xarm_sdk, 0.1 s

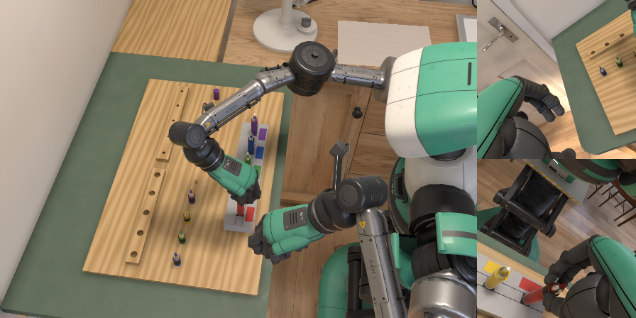R 485 49 117, 0 1 -100, -100 9 0, 8, tips 15 36 124, 24 58 125, 6 59 125, -10 40 63, -21 39 57. L 381 249 279, 0 -1 -100, -99 -15 1, 42, tips 15 -18 124, 23 -75 125, 6 -75 125, -10 -40 66, -21 -39 59. Base. Camera 387 698 1121, 9 -59 -80, -99 -15 0
right.set_servo_cartesian([485.1, 48.6, 116.6, 179.9, 0.8, -95.1])
right.set_gripper_position(69)
right.move_thumb(15.0, 35.8, 123.9)
right.move_index(23.7, 58.2, 125.2)
right.move_middle(5.7, 59.0, 125.4)
right.move_ring(-9.5, 40.2, 63.4)
right.move_little(-21.2, 39.2, 57.1)
left.set_servo_cartesian([380.8, 249.4, 279.2, 179.6, -0.6, -81.5])
left.set_gripper_position(370)
left.move_thumb(15.1, -18.1, 124.3)
left.move_index(23.4, -74.8, 125.5)
left.move_middle(6.3, -75.0, 125.2)
left.move_ring(-10.3, -40.2, 66.3)
left.move_little(-21.3, -39.5, 59.1)
base.move(0.0, 0.0, 0.0)

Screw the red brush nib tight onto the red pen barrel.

right.set_servo_cartesian([485.5, 47.0, 116.0, 179.6, 0.6, -116.3])
right.set_gripper_position(0)
right.move_thumb(17.0, 54.3, 116.4)
right.move_index(21.7, 48.6, 121.5)
right.move_middle(5.6, 48.5, 120.6)
right.move_ring(-9.5, 40.2, 60.5)
right.move_little(-20.5, 39.7, 55.5)
left.set_servo_cartesian([380.7, 248.5, 279.5, 179.7, -0.5, -81.5])
left.move_thumb(15.2, -17.3, 123.9)
left.move_index(23.4, -74.9, 125.4)
left.move_middle(6.2, -75.0, 125.1)
left.move_ring(-10.3, -40.3, 66.4)
left.move_little(-21.0, -39.5, 59.1)
